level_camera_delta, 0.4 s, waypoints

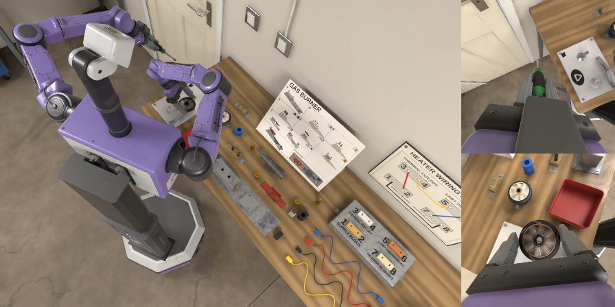R -126 1138 826, 54 82 -20, -35 1 -94, 82. L -285 1039 1079, 54 82 20, 12 15 -98, 25. Base. Camera 1250, 6 89 45, 100 -7 0

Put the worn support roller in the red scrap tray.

R490500452500559500478 L500500500500500500484 B500500500
